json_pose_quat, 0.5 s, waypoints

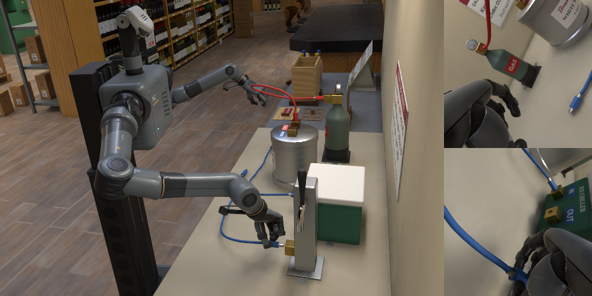R 537 -358 64, 24 -32 -92, 38 90 -22, 2, tips 16 32 106, 25 59 109, 6 41 78, -14 42 56. L 443 551 192, 29 22 -93, -83 54 -13, 18, tips 17 -22 108, 26 -70 109, 6 -44 75, -13 -40 66. Base. Camera 610 -1354 872, -18 89 -42, 98 16 -9
{"right": {"position": [0.537, -0.358, 0.064], "rotation": [0.150, 0.175, 0.963, -0.141], "gripper": 0.002, "thumb": [0.016, 0.032, 0.106], "index": [0.025, 0.059, 0.109], "middle": [0.006, 0.041, 0.078], "ring": [-0.014, 0.042, 0.056]}, "left": {"position": [0.443, 0.551, 0.192], "rotation": [0.183, -0.481, 0.857, 0.026], "gripper": 0.018, "thumb": [0.017, -0.022, 0.108], "index": [0.026, -0.070, 0.109], "middle": [0.006, -0.044, 0.075], "ring": [-0.013, -0.040, 0.066]}, "base": [0.000, 0.000, 0.000]}

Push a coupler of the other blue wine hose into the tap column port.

{"right": {"position": [0.540, -0.359, 0.059], "rotation": [0.150, 0.171, 0.964, -0.140], "gripper": 0.000, "thumb": [0.021, 0.049, 0.098], "index": [0.024, 0.040, 0.096], "middle": [0.006, 0.041, 0.077], "ring": [-0.013, 0.042, 0.056]}, "left": {"position": [0.444, 0.551, 0.192], "index": [0.026, -0.071, 0.110], "middle": [0.006, -0.044, 0.074], "ring": [-0.013, -0.040, 0.067]}, "base": [0.000, 0.000, -0.001]}
